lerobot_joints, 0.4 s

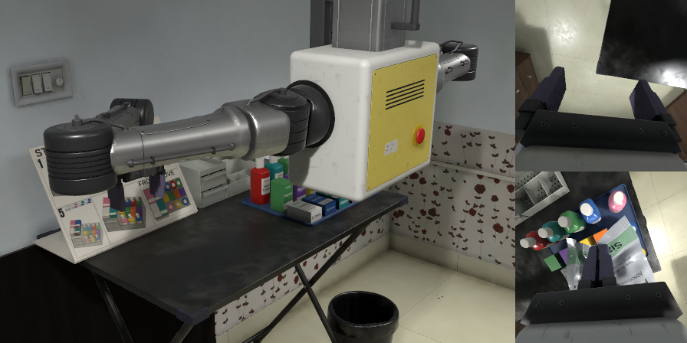R joints 77 91 -77 135 68 -78 64, 390 -422 1012, 40 -12 -91, -30 -95 0, 2. L joints 97 81 -101 138 88 -87 57, 331 344 985, 0 0 -100, 0 -100 0, 94. Torso joints 312. Base. Camera -660 1117 1467, 61 -72 -33, -76 -65 -1
{"right_j1.pos": 77.0, "right_j2.pos": 90.8, "right_j3.pos": -77.2, "right_j4.pos": 135.3, "right_j5.pos": 67.8, "right_j6.pos": -78.4, "right_j7.pos": 64.2, "right_grip.pos": 2, "left_j1.pos": 97.2, "left_j2.pos": 80.8, "left_j3.pos": -100.5, "left_j4.pos": 138.4, "left_j5.pos": 88.3, "left_j6.pos": -86.9, "left_j7.pos": 57.4, "left_grip.pos": 100, "t1.pos": 312.1, "forward.pos": 0.0, "left.pos": 0.0, "turn_left.pos": 0.0}

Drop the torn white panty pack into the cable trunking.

{"right_j1.pos": 77.1, "right_j2.pos": 90.8, "right_j3.pos": -77.1, "right_j4.pos": 135.0, "right_j5.pos": 68.0, "right_j6.pos": -78.3, "right_j7.pos": 63.9, "right_grip.pos": 4, "left_j1.pos": 97.2, "left_j2.pos": 80.5, "left_j3.pos": -100.5, "left_j4.pos": 138.4, "left_j5.pos": 88.3, "left_j6.pos": -86.8, "left_j7.pos": 57.7, "left_grip.pos": 100, "t1.pos": 312.2, "forward.pos": -1.4, "left.pos": -76.3, "turn_left.pos": 3.6}
